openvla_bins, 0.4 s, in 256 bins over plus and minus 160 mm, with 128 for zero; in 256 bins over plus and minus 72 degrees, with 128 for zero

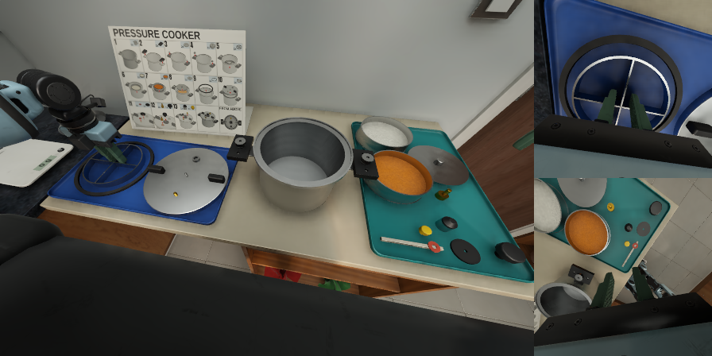R 350 -35 220, 1 59 81, 53 68 -50, 33. L -456 -60 543, -1 60 80, 98 15 -10, 24. Base. Camera 423, 0 -60 -80

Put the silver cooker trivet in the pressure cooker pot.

128 128 128 128 128 128 76 128 128 128 128 128 128 0 128 128 128
